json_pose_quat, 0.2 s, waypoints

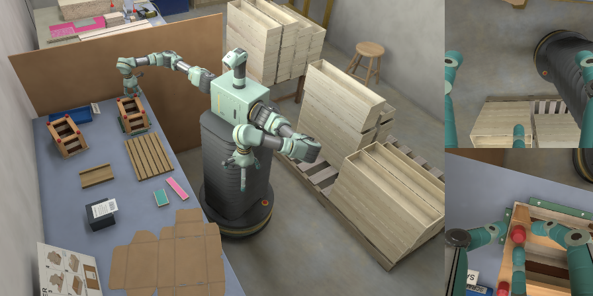R 261 -687 142, -12 -3 -99, 59 80 -10, 36, tips 0 -26 147, 23 13 147, -22 13 146. L 382 353 320, 0 0 -100, 24 -97 0, 142, tips 0 82 147, 71 -41 147, -71 -41 147. Base. Camera 1112 952 1444, -50 -49 -72, -70 71 0
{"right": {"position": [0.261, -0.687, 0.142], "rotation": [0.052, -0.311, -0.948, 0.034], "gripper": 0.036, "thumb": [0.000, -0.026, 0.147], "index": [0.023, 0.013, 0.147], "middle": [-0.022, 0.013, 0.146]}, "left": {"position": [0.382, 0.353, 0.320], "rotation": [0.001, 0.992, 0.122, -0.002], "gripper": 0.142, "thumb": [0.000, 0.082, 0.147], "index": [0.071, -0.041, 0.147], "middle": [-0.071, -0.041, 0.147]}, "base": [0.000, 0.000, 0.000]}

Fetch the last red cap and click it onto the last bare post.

{"right": {"position": [0.259, -0.688, 0.159], "rotation": [-0.001, -0.312, -0.950, -0.002], "gripper": 0.027, "thumb": [0.000, -0.021, 0.147], "index": [0.019, 0.010, 0.147], "middle": [-0.019, 0.011, 0.146]}, "left": {"position": [0.381, 0.353, 0.320]}}
